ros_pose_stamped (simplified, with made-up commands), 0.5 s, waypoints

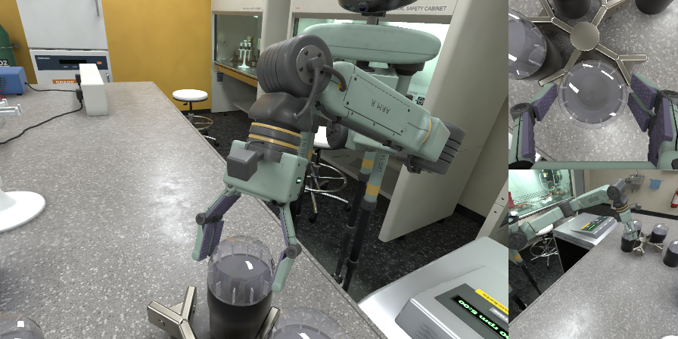R 882 -136 119, 41 -8 -91, -20 -98 0, 92. Camera 1141 -62 388, -86 -22 -45, -28 96 7
pose: {position: {x: 0.8819, y: -0.1357, z: 0.1190}, orientation: {x: 0.972, y: -0.097, z: 0.215, w: 0.021}}
gripper: {position: 0.0916}

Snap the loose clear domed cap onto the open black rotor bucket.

pose: {position: {x: 0.8799, y: -0.1359, z: 0.1226}, orientation: {x: 0.971, y: -0.097, z: 0.215, w: 0.021}}
gripper: {position: 0.1026}
